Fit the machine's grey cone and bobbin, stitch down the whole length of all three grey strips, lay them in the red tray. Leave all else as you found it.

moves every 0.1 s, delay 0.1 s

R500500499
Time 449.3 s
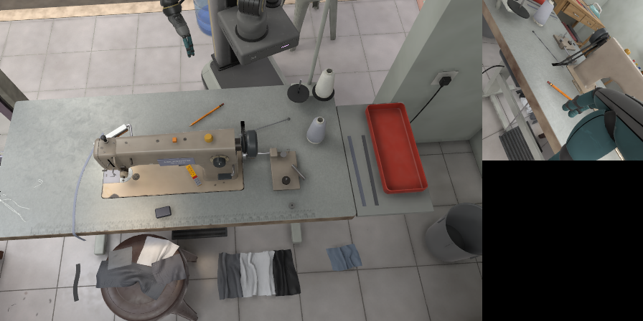C565 R448763490500600500539500408081t513490603i518589604m503590605e500717556

R500498499
R500495499e500495500
R500489500e500489500
R500483500e500482500
R500477500e500477500
R501472499e500474500
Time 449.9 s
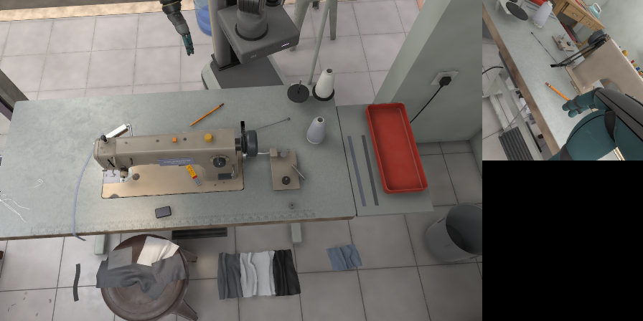C565 R448759490500600500539500408081t513490603i518589604m503590605e500714555

R501467499e500473500
R501469499e500473500
R500471499e500474500
R500474499e500474500
R500474499e500474500
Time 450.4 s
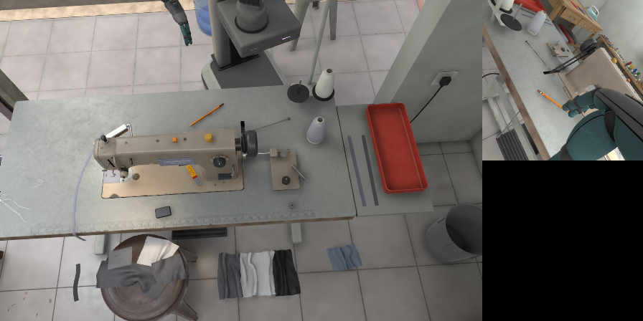C565 R448747490500600500539500408081t513490603i518589604m503590605e500703556

R500475500e500474500
R500474500e500474500
R500475500e500474500
R500473499e500474500
R500475499e500474500
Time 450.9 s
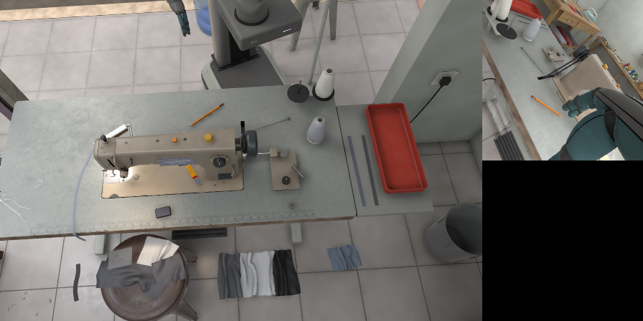C565 R448735490500600500539500408081t513490603i518589604m503590605e500690555

R500474499e500474500
R501474499e500474500
R501474499e500474500
R501475499e500474500
R500474500e500474500
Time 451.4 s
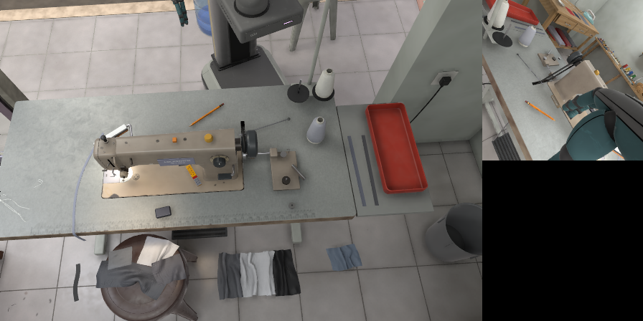C565 R448724490500600500539500408081t513490603i518589604m503590605e500681555

R500473499e500474500
R500473499e500474500
R500475499e500474500
R500475499e500474500
R500476499e500474500
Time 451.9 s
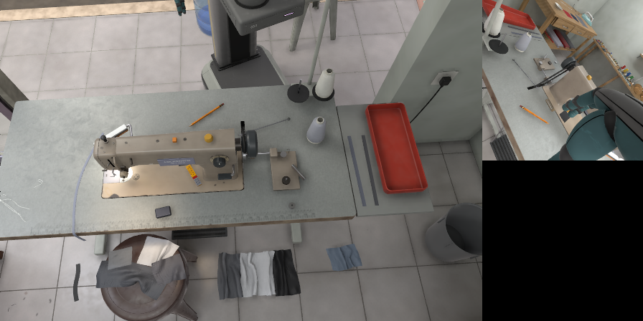C565 R448713490500600500539500408081t513490603i518589604m503590605e500670555

R500479499e500474500
R500485499e500479500
hold
hold
R501499500
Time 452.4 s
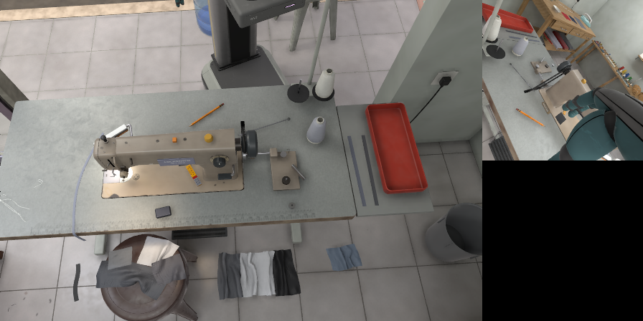C565 R448706490500600500539500408081t513490603i518589604m503590605e500660555

hold
hold
R500499499
hold
B507499500
B521498500
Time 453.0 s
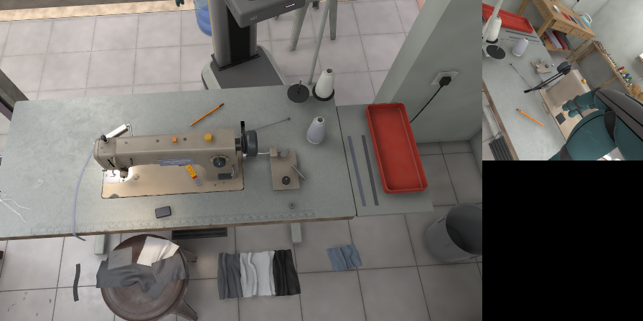C565 R448705490500600500539500408081t513490603i518589604m503590605e500660556

B535498500
B539498500
B530498500
hold
hold
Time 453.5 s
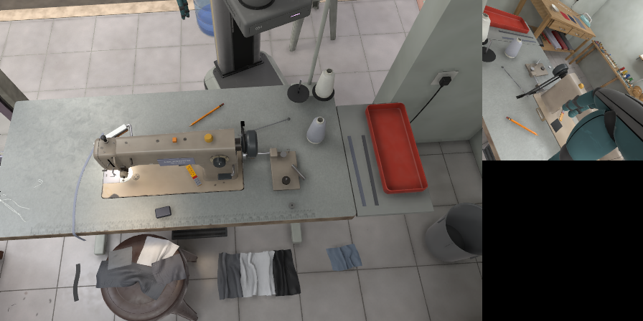C565 R453706476500600500539500408081t513490603i518589604m503590605e504660542

hold
hold
hold
hold
hold
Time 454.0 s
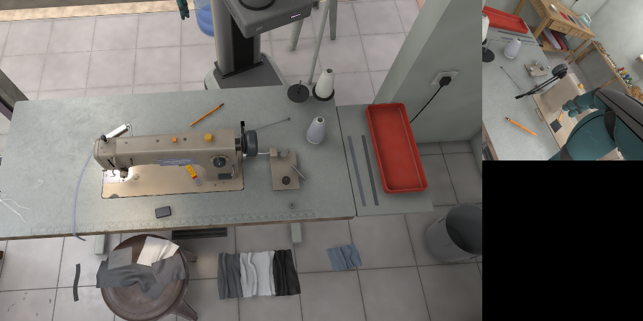C565 R452705476500600500539500408081t513490603i518589604m503590605e504660542

R499507490502497497500t500504501i500497501m500496500
R498516478504494494500i500495501m500495500
R496528463507490490500t500504501m500495500
R497535453508488488500t500506500i500495500m500495500
R508538449509486488500t500502500i500499500m500499500
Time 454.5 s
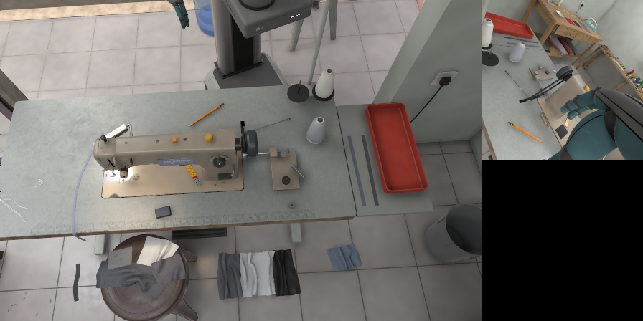C565 R452711469507600505546501411078t513494604i518584605m503585605e501662533

R523537450508485490500t500511501i500494501m500497500
R542530459505487495500t500501500i500498500
R556521468503489500500t500510501i500494501m500496500
R565514476501492503500t501519500i500488501m500493500
R569511479501492505500t500497499i500502499m500499500
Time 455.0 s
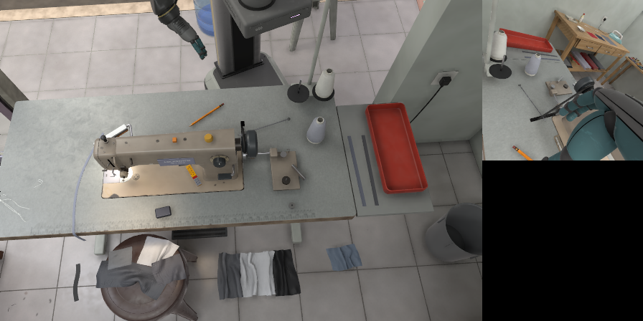C565 R466724451515597517563504422064t513503605i518578606m503580605e496671515

R569510480500493505500t500492499
R569510481500492505500i500508499m500503500
R569510481500493505500
R569510481500493505500
R569510480500493505500
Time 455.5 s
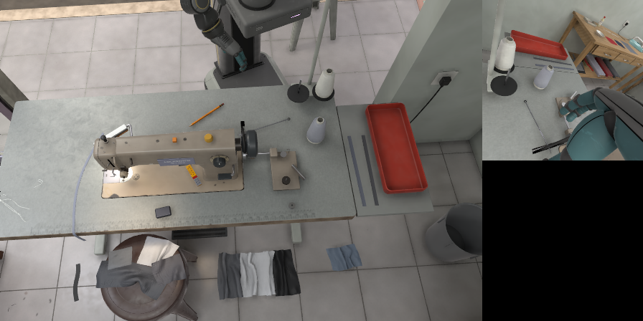C565 R498730442504598519571511430070t513498605i518581606m503580605e509667518

R569510480500492505500
R569510481500492505500
R568510481500493505500
R567511479499494504500
R566512476497495503500
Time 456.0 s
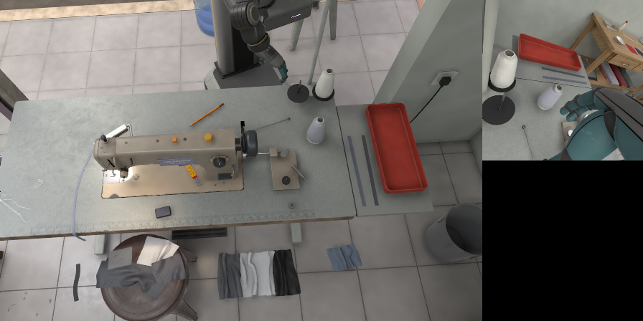C565 R524733434495598520577516438070t513498605i518581606m503580605e515668515

R563515470495498501500
R559516466492500499500e523519480
R554518461489503497500
R549521459487505495500
R539531464488506495500
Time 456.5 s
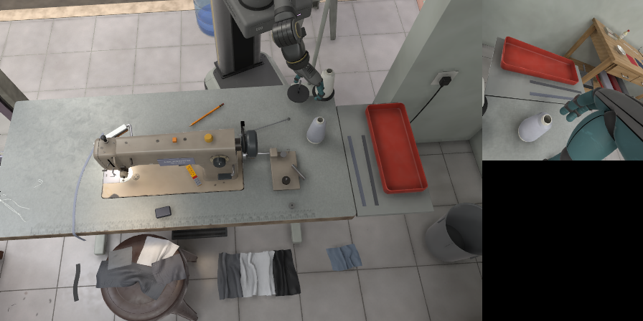C565 R550740420495599510577511438070t513498605i518581606m503580605e525676507

R528540472491505495500
R515542484
R506535492
R500522497
R499510499499500500500
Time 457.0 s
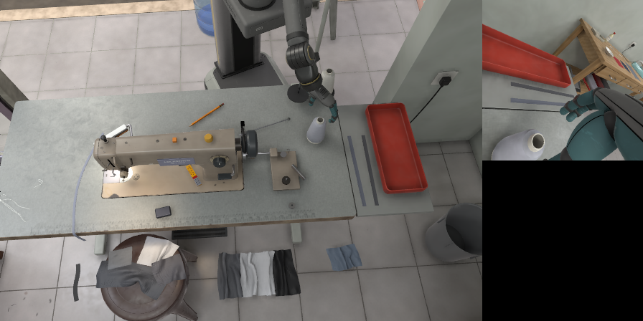C565 R560755411500600501574501433070t513498605i518581606m503580605e529684500

hold
R499500500
hold
R499501500t500503500i500498500m500497500
R501507497t500505500i500496500m500495500
R503515494
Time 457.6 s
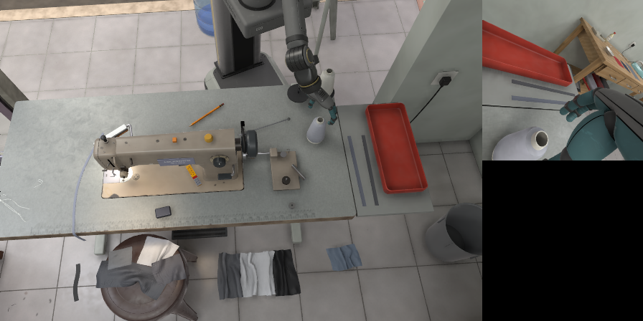C565 R560757411500600500574500433068t513499605i518580606m503579605e528685499

R503524493t500501500i500501500m500499500
R502529495t500506500i500497500m500498500
R500532498t500501500i500499500m500499500
R500531500t500504500i500498500m500498500
R500528500t500498500i500499500m500501500
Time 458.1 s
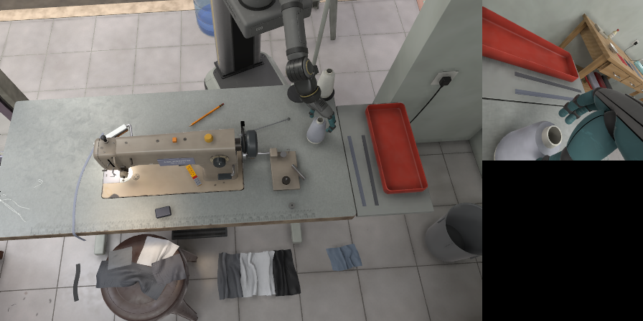C565 R561768409500600500574500433058t513505605i518576606m504575605e529690496

R500523500m500501500
R500514500m500501500
hold
hold
Rt500502500i500498500m500497500
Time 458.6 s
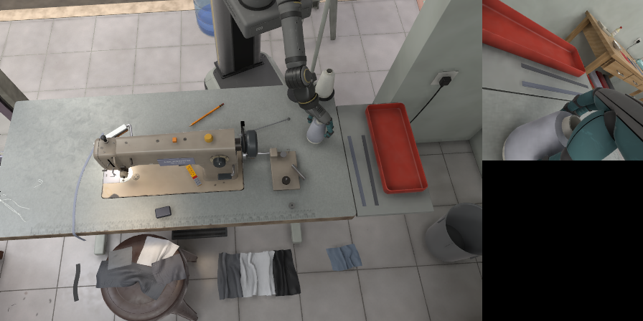C565 R561776409500600500574500433060t513503605i518575606m504576605e528694493

Rt500504500i500496500m500495500
Rm500495500
Rt500504500i500496500m500495500
Rt500504500i500496500m500495500
R499500500t500504500i500496500m500495500
Rt500504500i500496500m500495500
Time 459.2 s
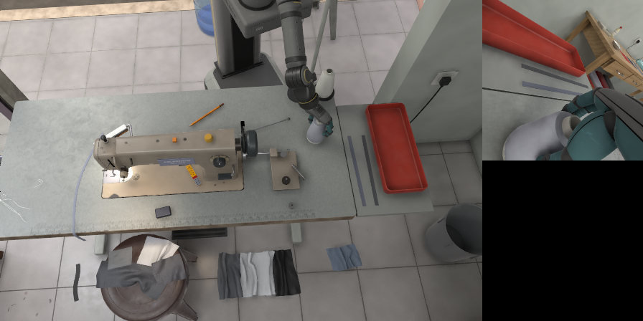C565 R561775409500600500574500433048t513508605i518570606m504568605e528694493

Rt500499500i500495500m500495500
Ri500495500m500495500
Ri500495500m500495500
Ri500494500m500495500
Ri500494500m500499500
Rt500501500i500499500m500499500
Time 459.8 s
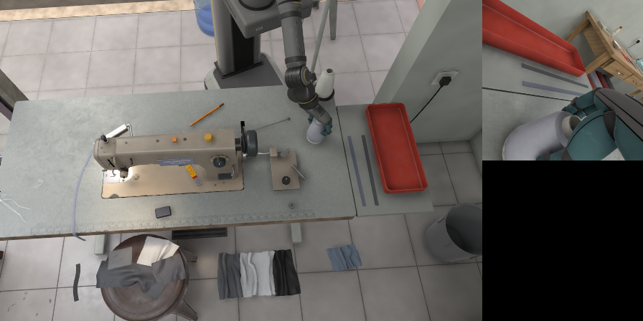C565 R561776409500600500574500433042t513507605i517563606m504561605e528694493

Rt500509499i500497499m500498499
Rt500516499i500493498m500496499
Rt501519497i500490497m500495498
Rt501517498m500494498
Rt501518497i499488497m500492498
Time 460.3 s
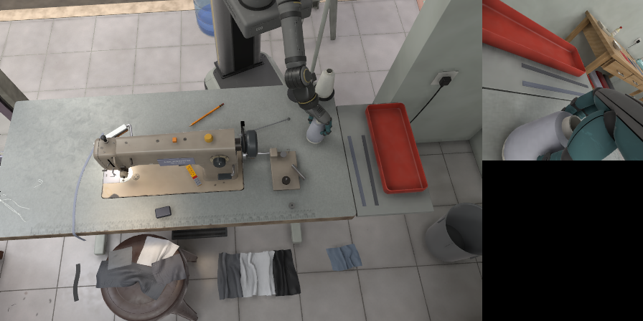C565 R561776409500600500574500433039t513510604i518561605m504560605e528694493

Rt501517498
hold
hold
R500488500
R500476501
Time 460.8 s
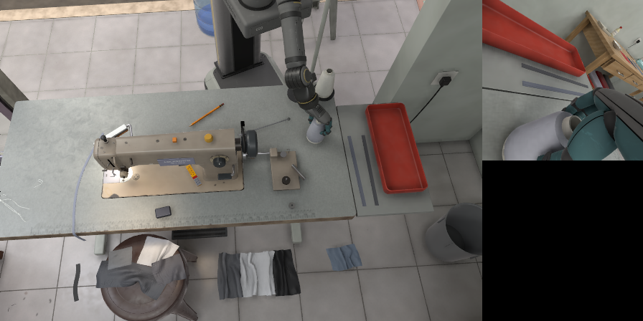C565 R561776409500600500574500433038t513510604i517561605m503559605e528694493

R498459505499500500500
R494449512499499501500e501469522
R488444521498498502500
R484445530497497503500
R480448536497497503500
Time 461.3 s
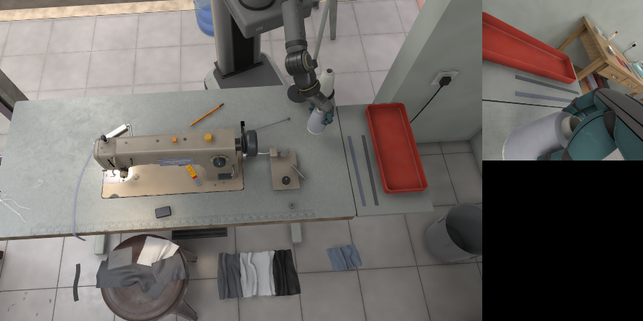C565 R559760412499600499575500434038t513509605i517561605m503559605e528684500

R478451540497498503500
R476457544498501502500
R476464548499503502500
R480473552502504499500
R488481553504502497500
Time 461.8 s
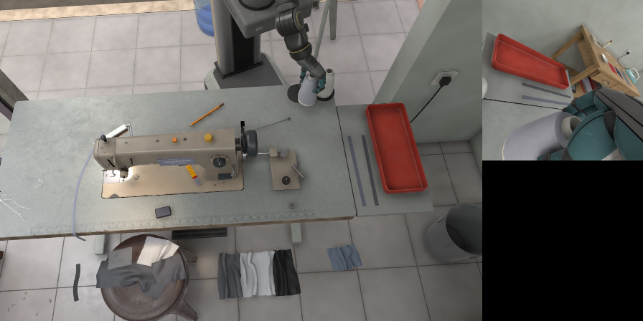C565 R550740429495600494575500434038t513509605i517561605m503559605e522667520

R495489545505501496500
R498494534505500497500
R500498519
R500499508502500499500
hold
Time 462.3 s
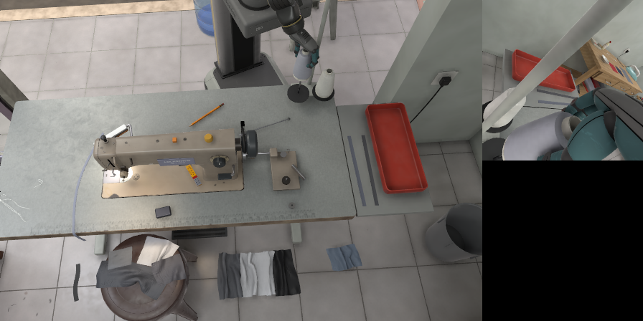C565 R547735447500600499574500433038t513509605i517561605m503559605e516661535

hold
hold
R500512499t502519498m501494499
R500525499
R500540498
R499546498
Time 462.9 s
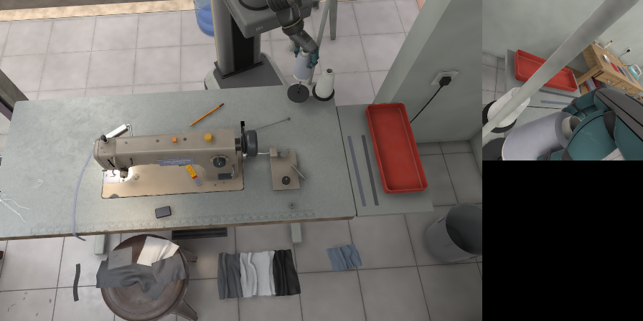C565 R547738447500600500574500433038t513510605i517561605m504559606e517661534

R499547499
R499544500
R499534500
R500524500
R500516499
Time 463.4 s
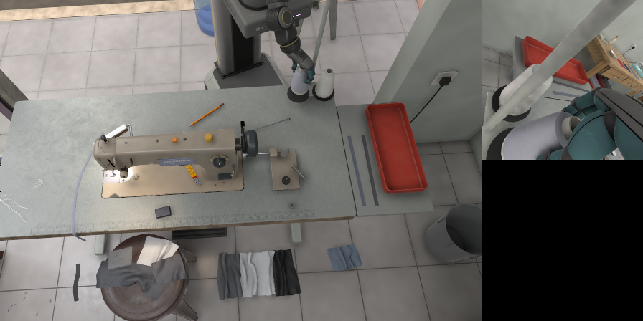C565 R547757447500600500574500433038t513510605i517561605m504559606e519664525

R500513500
hold
R499504500
hold
hold
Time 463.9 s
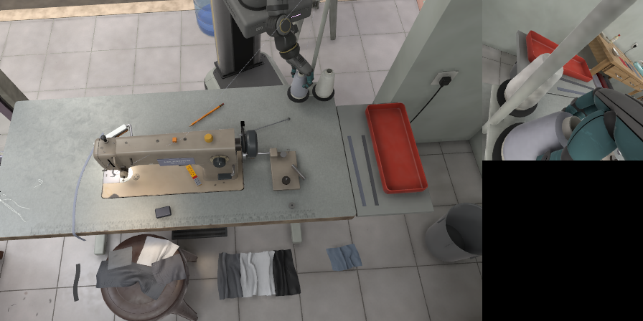C565 R547762447500600500574500433038t513510605i517561605m504559606e520665522

Rt501514498i500492498m500495498
Rt500505500i500497500m500498500
Rt500499500i500501500m500501500
Rt500499500i500501500m500502500
Rt500498500i500502500m500502500
Rt500498500i500502500m500503500
Rt500495500i500507500m500507500
Rt500493500i500511500m500514500
Rt499496500
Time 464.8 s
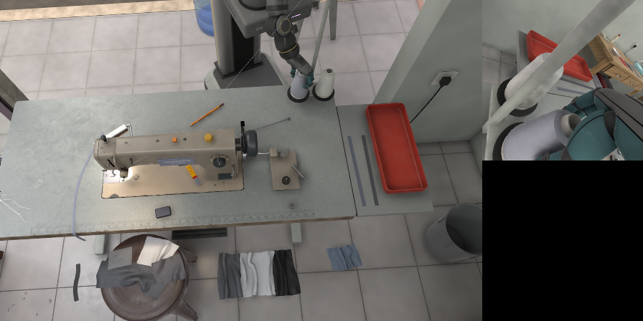C565 R547763447500600500574500433046t513506605i518565605m503563606e520665522

Rt499500500m500507500
Rm500502499
hold
R500499500
R500491500
R500480500
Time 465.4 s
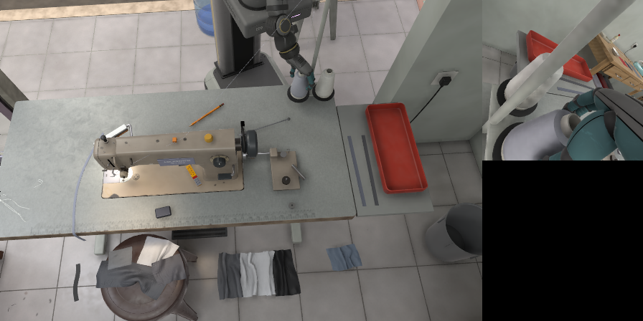C565 R547762447500600500574500433059t513503605i518574605m503574605e520665522

R500467499
R500460499
R500463499
R499471500
R500483500
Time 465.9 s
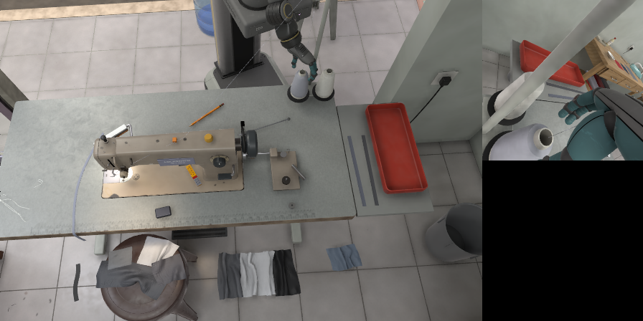C565 R547748447500600500574500433059t513504605i518574605m503575605e518662530

hold
hold
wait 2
Rt500499500i499503501m500496499
Rt500495500i498507500m500482492
Rt500490499i496511499m501465474
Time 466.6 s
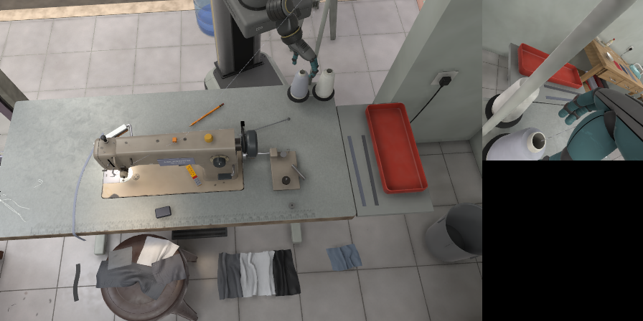C565 R547746447500600500574500433059t513502605i517578606m503569603e518662531

Rt500488498i496511498m502467462
Rt500490498i497508498m502480466
Rt500494499
hold
hold
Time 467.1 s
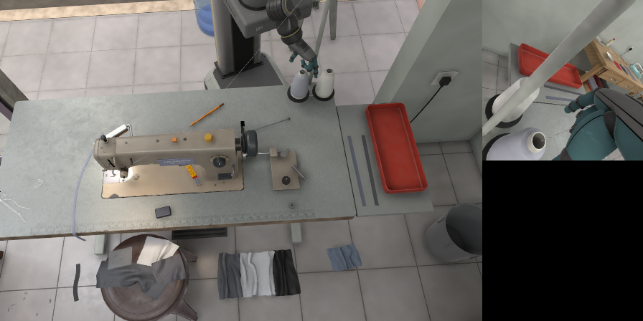C565 R547746447500600500574500433061t512490603i513588604m505537564e518662531

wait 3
R499504487502497500500t500505502i500489502
R496506475505494501500t500511501i500483501
R485504464509493501500t500512501i500484501
R472496464512496500500t500511500i500487500
R457483477513503498500t500508499i500488500e499514472
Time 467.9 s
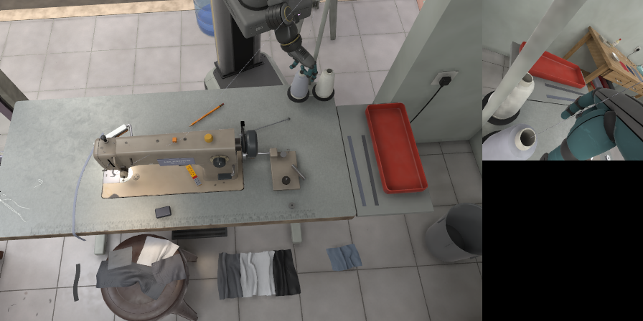C565 R546747441499600505577504437046t512497605i513574605m505536563e520665523

R447472492513509496500t500505498i500492500
R443464503513513496500t500508499i500495500
R441462507513515496500t500511500i500496500
R442463507513515496500t500504500i500499500
R445466508513514496500t500504500i500494499m500500499
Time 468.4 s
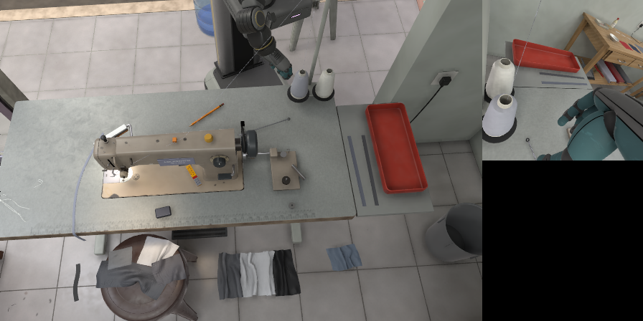C565 R523735437506597525569514429025t513512604i513562605m505536563e515668516

R455472506510511497500t500501500i500499500
R467479505508508498500t500504500
R481488502t500505500
Rt500505500i500496500
Rt500501500i499500500
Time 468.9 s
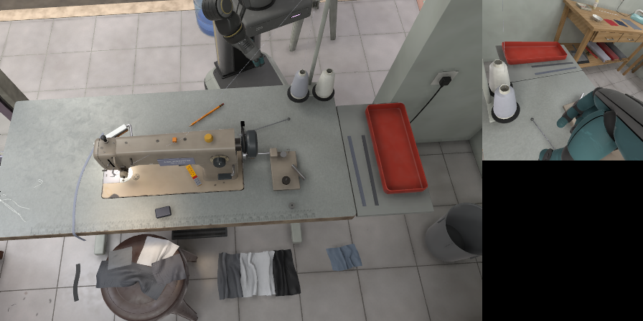C565 R507725440514592536559521422020t513516604i513560605m506536562e511669514

Rt500503500i500496500
Rt500501500i500502500
hold
B502496498
Rt500499500 B506488494
B511478489
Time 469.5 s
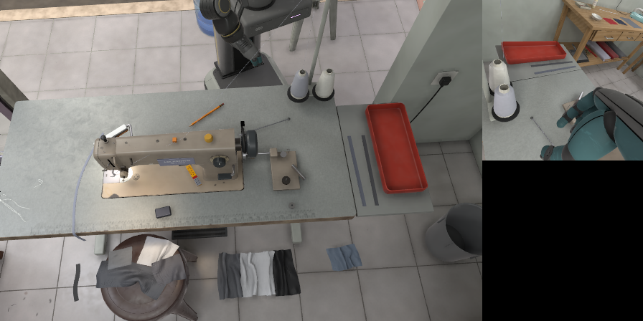C565 R506724440514592536559521422017t513519604i513560605m506536562e511669514

R498501498 B515469485
B519462480
B523454476
B526448473
B529442471
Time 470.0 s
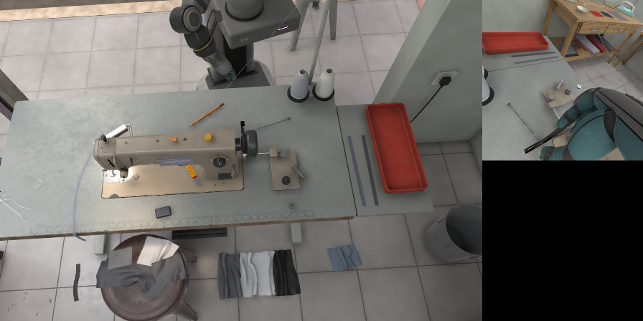C565 R485724425516592535554521418018t513518604i513560605m506536562e497669500

B530437468
B532434467
B532432466
B533432466
B532433465
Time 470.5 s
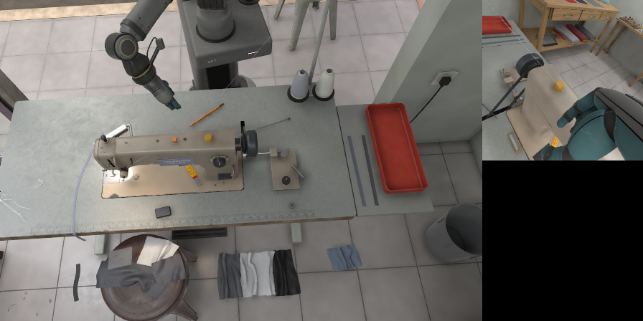C565 R446725402520592533544521413018t513518604i513560605m506536562e467669476

B531435467
B530438469
B528443471
B525449474
B521456477
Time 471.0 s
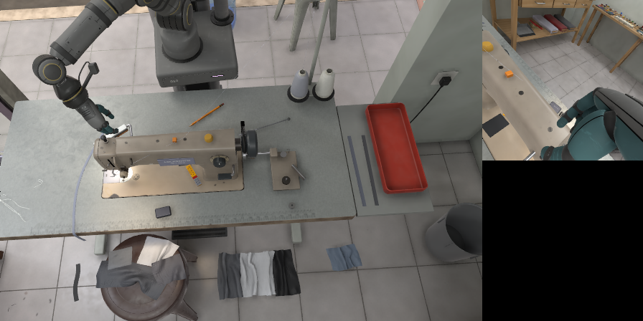C565 R405725384524592530535521409018t513518604i513560605m506536562e433669455

B518464482
B514473486
B510482490
B505490495
hold
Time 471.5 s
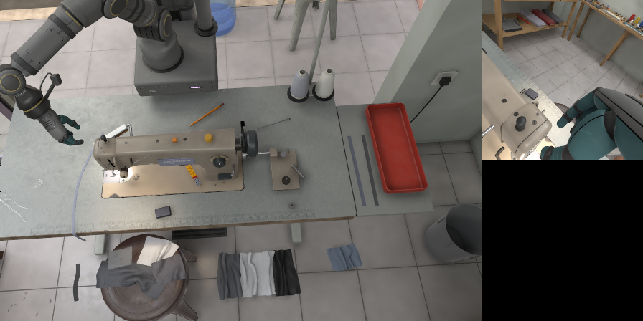C565 R384725377526592529530521407018t513518604i513560605m506536562e413669445

hold
hold
hold
hold
R498511497499498501500
R496523493499495502500
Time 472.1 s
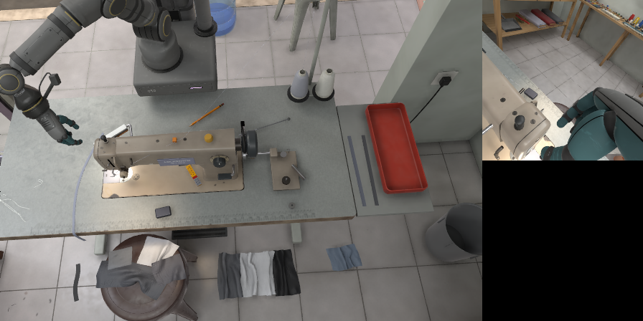C565 R384725377525592529530521407018t513518604i513560605m506536562e414669445

R493540488498491503500
R490551485497488505500
R489559483496486505500
R489562483496486506500
R489563484496486505500
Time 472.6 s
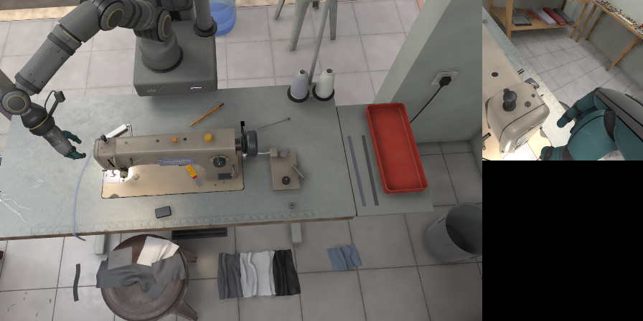C565 R381743372516595529542520412018t513518604i513560605m506536562e409677436

R489564488497488504500
R491564499499491500500
R493563510501496496500
R495558522503500491500
R497552528504504489500e483522493
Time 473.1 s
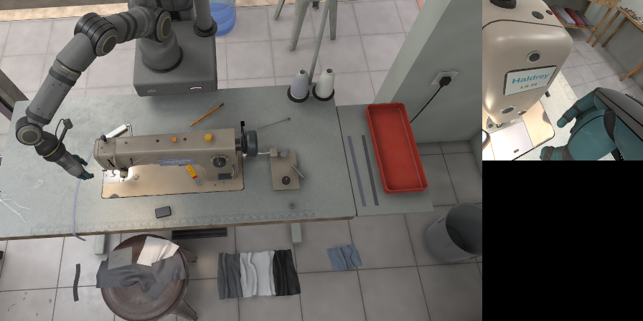C565 R377768369510595528554519418018t513518604i513560605m506536562e403687429

R498540527505505490500
R500529521504504492500
R500516512
hold
hold
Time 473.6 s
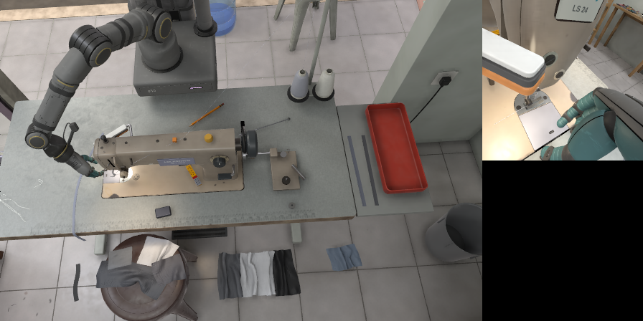C565 R376785379524591533552516416018t513518604i513560605m506536562e397695427

hold
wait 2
R504505501
R507511502500501500500
R509515503
R508515502
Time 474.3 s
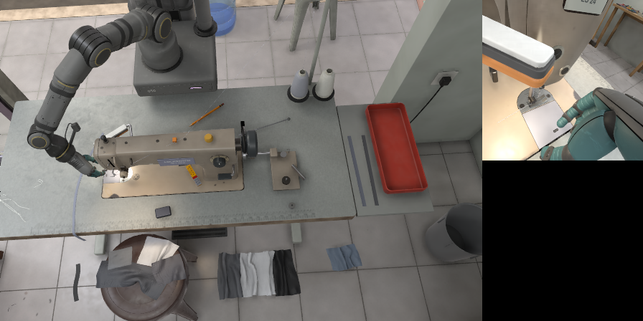C565 R378788380524591533552516416018t513518604i513560605m506536562e397695427

R505513501
R503511500
R501507500
R499505501
R493505502i499503501
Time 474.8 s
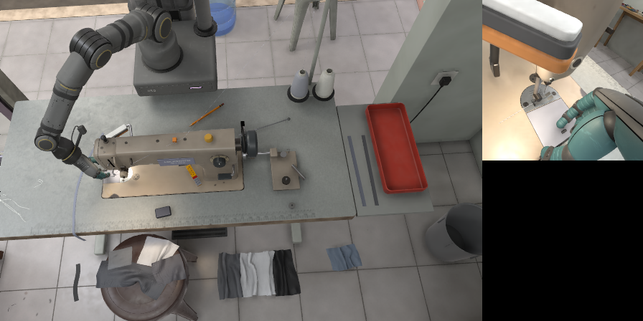C565 R380791380525592532552515416017t513518604i513558605m506536562e397696426

R486505502
R480505501i499504501
R477505501
R476505501i499504501
R477505501i498505501
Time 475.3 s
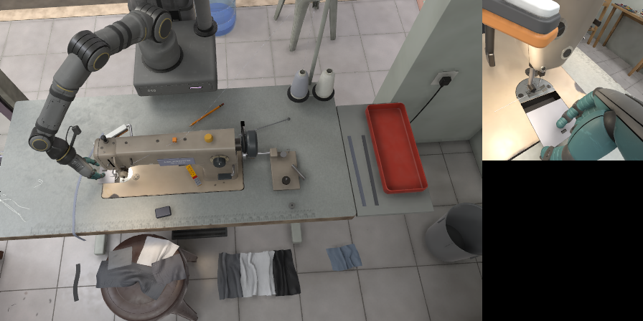C565 R373791380525592531552515416017t513518604i513559605m506536562e393700427

R478505501
R482505501i498505501
R487505501
Ri498506501
hold
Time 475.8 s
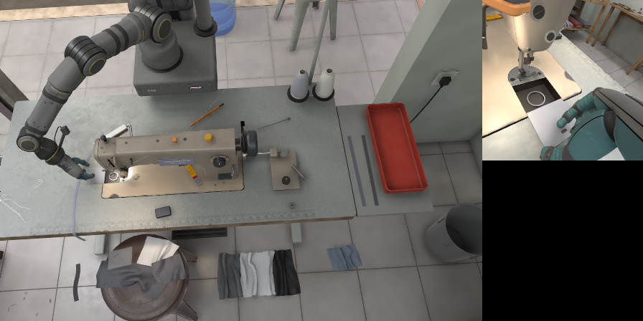C565 R366791380525592532552515416018t513518604i513559605m506536562e390704427

Ri498506501
hold
R499504501t500498500i498508501
R500494500i498509501
R503482498500500500500
R512465490498499500500i498508500
